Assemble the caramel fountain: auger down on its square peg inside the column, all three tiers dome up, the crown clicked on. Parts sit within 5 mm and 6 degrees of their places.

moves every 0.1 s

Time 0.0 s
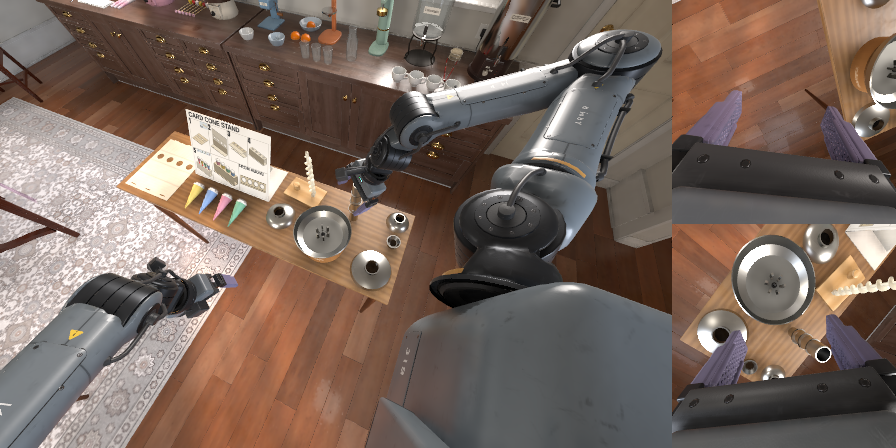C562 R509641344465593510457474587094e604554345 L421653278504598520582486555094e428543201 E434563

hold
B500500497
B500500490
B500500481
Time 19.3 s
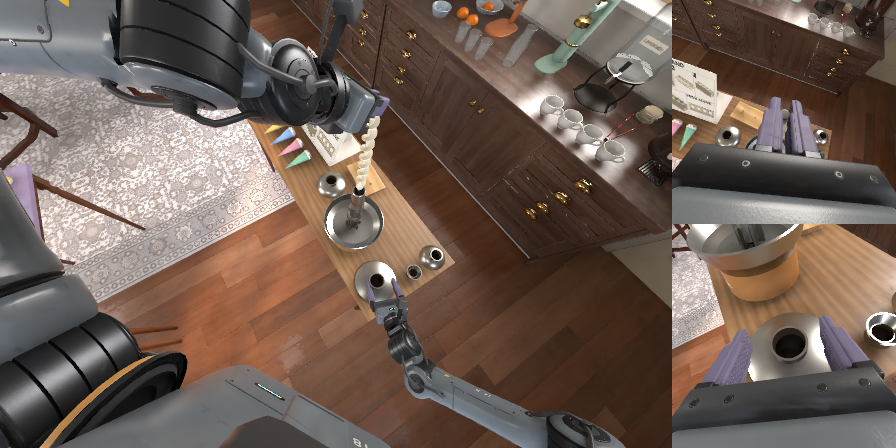C569 R537707274485550585598500517080e602626192 L517575332560557555568500426011e402527304 E525569

hold
hold
hold
L502505499500503500500
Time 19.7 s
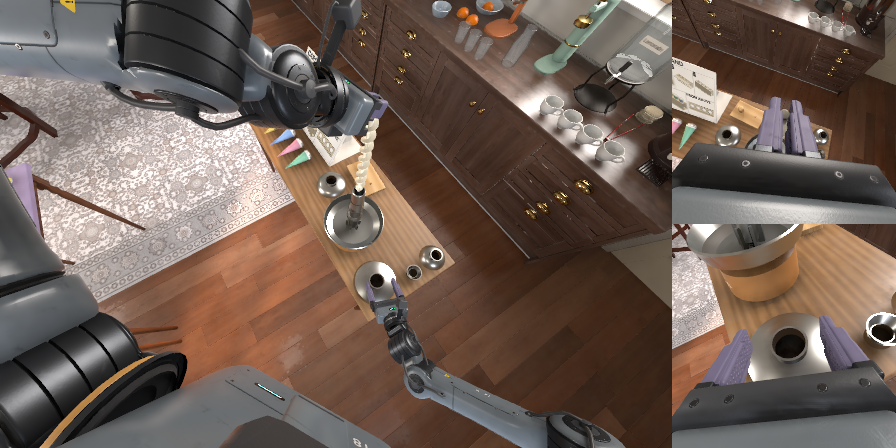C569 R537707274485550585598500517080e602626192 L517575332561557555567500426011e402528304 E525569

L502512499500506500500
L501524499
L500535500e500515507
L500540500e502516508
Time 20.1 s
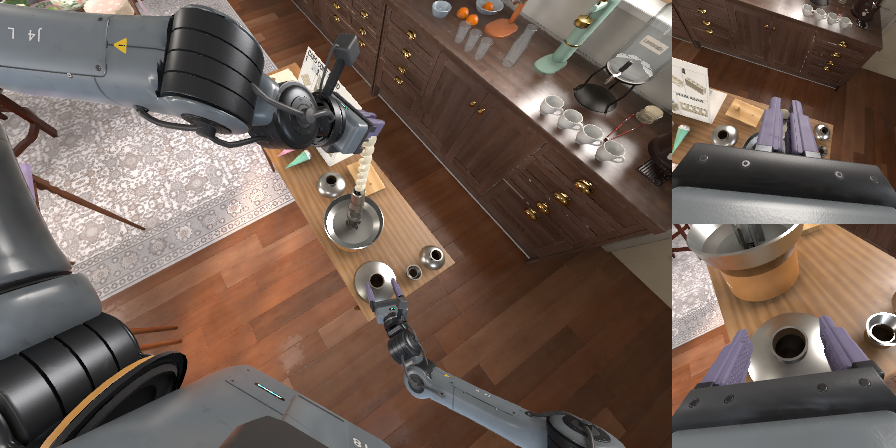C569 R537707274485550585598500517080e602626192 L518587332563557552564500423011e401534307 E525569

L500541499e502519509
L500541500e502520509
L500541500
L500540500
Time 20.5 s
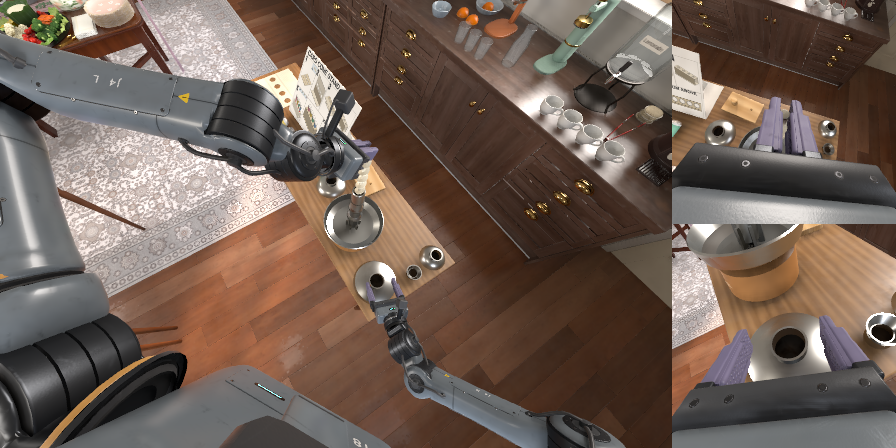C569 R537707274485550585598500517080e602626192 L518604332563557552564500423011e402543311 E525569

L499541500
L499541500
L500541500e502521505
L500539500
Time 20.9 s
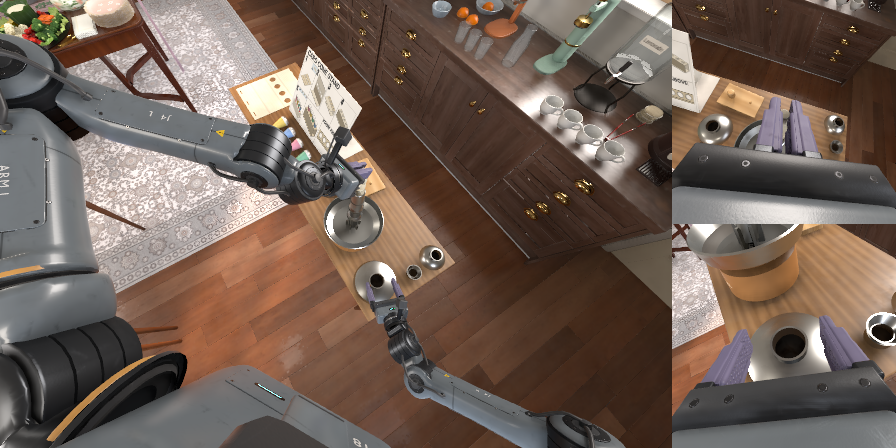C569 R537707274485550585598500517080e602626192 L518624332563558552564500423011e403553314 E525569

L500538499
L500531499
L500522500
L499514501
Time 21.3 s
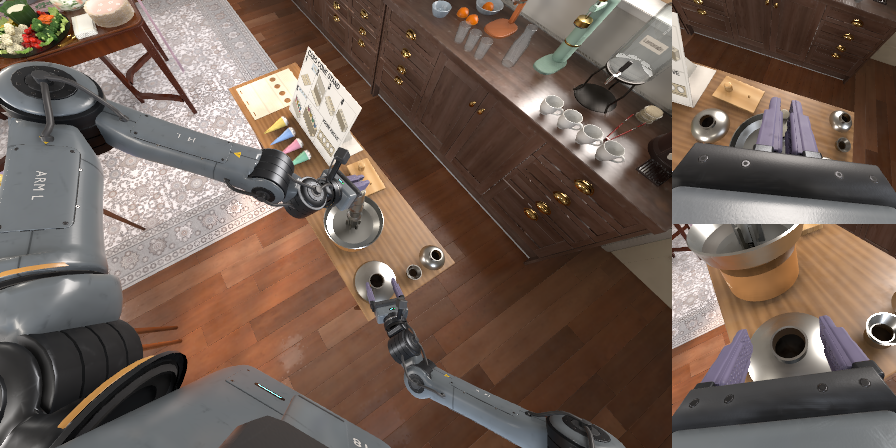C569 R537707274485550585598500517080e602626192 L518637332563558552564500423011e404562315 E525569

L499510500
L500509499
L500509499
L500505500
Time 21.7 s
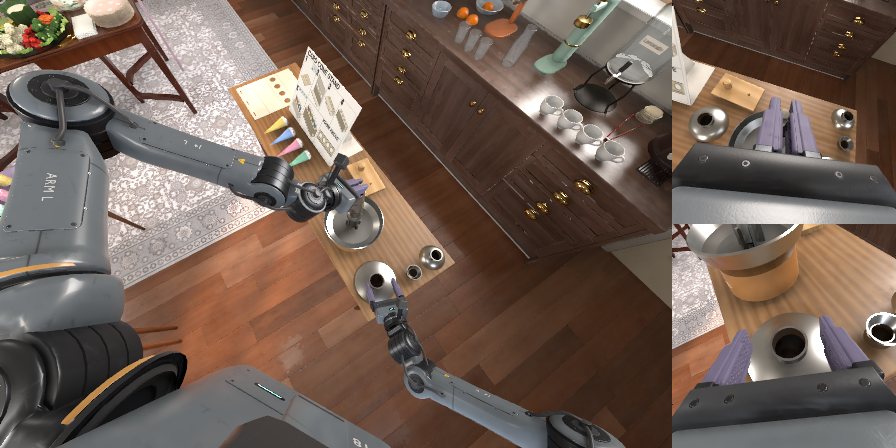C569 R537707274485550585598500517080e602626192 L517641332563557552564500423011e405565315 E525569

hold
hold
L500500500500500500519
hold
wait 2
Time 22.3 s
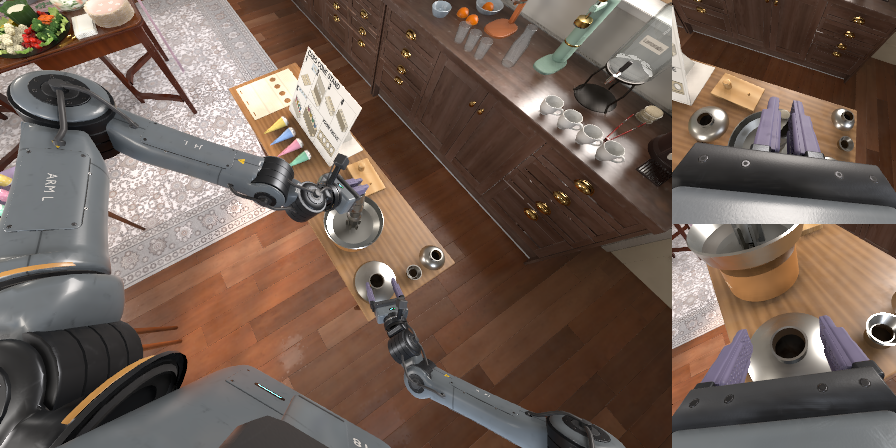C569 R537707274485550585598500517080e602626192 L518641332563558552564500423022e405565315 E525569

hold
hold
R500504501 L496496496
R499512505 L489490490
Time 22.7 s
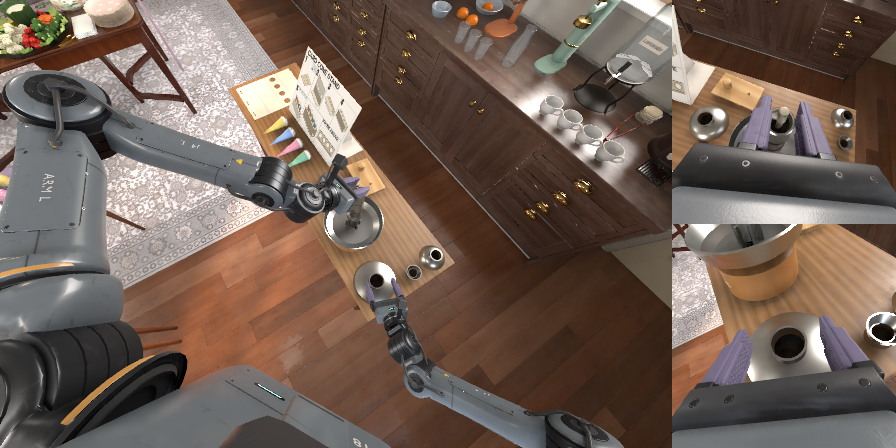C569 R537707275485550585598500517080e602626192 L517640331563558552564500423030e404565315 E525569

R498518508 L479487487e479492493
R498522509 L471487488500499500500
R498521509 L468499496500498500500e464507484
R498518507 L468518509500496500500e465522483
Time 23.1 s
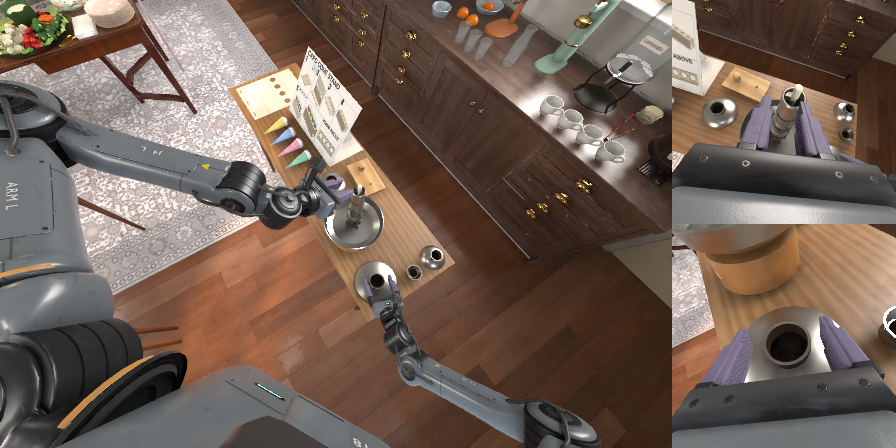C569 R536717279485550585598500518080e597631195 L503637327562558553565500424030e391564310 E525569

R500511504500500500460 L472532520500495500540e476525486
R501504501500500500460 L477536526500494500540e486526490
R501501500500500500460 L483538529500494500540e497524496
L488539530500494500540
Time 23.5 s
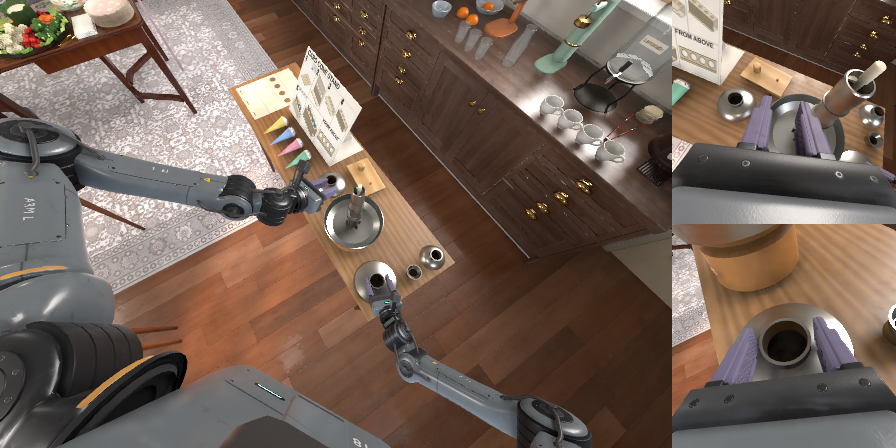C569 R536719280485550585598500518059e595632196 L494654339557558559572500431030e384575306 E525569

R500500501500500500460 L493538531500494500540
R500500500500500500490 L497538532501494500540
R500500500500500500490 L499538532501495500540
R500500500500500500490 L499538532500495500529
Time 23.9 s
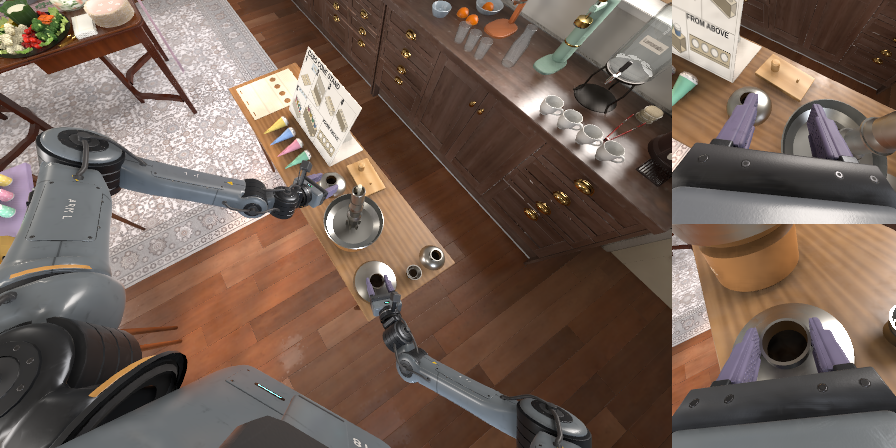C569 R536719280485550585598500518057e595632196 L493671354551558564578500437067e392583309 E525569

L500538532500494500500
L500538532500494500500e529520507
L500537532500494500500e529520505
L500537532500495500500e529523502
